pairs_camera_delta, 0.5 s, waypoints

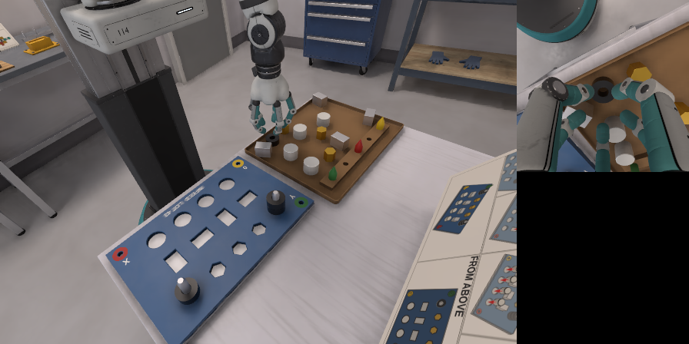R 38 -137 751, 8 70 71, 83 35 -44, 46, tips 0 -31 147, 29 -9 147, 18 25 146, -19 26 147, -29 -10 147. Camera 513, -8 -70 -71

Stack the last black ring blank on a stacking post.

position x=+4 y=+35 z=+38 rotation rx=+0.3 ry=-0.1 rz=-0.6 grip=-1 thumb thumb_x=+0 thumb_y=-1 thumb_z=+0 index index_x=+0 index_y=+0 index_z=+0 middle middle_x=+0 middle_y=+0 middle_z=+0 ring ring_x=+0 ring_y=+0 ring_z=+0 little little_x=+0 little_y=+0 little_z=+0
